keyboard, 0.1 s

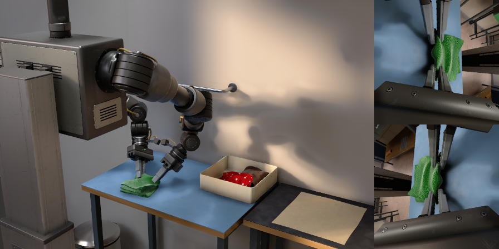R -131 806 1695, -66 73 -19, 25 45 86, 10. L -198 808 1738, 5 74 -67, -66 -48 -58, 9. Base. Camera 1640, 0 32 95, 100 1 0

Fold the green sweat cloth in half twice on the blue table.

R> x3 L> x2
